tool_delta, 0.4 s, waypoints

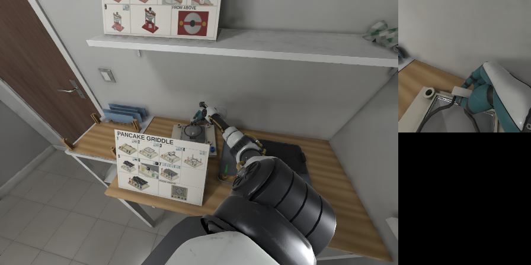R -34 629 715, -66 75 -2, 0 3 100, 5, tips 16 33 125, 16 61 125, 7 45 63, -10 43 56, -22 41 51. Base. Head -49 46. Camera 1556, 0 72 69, 100 0 0

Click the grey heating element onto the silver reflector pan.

R494500506500500500495t506533485i506470485m500500500r500500500l501499500 B500500500
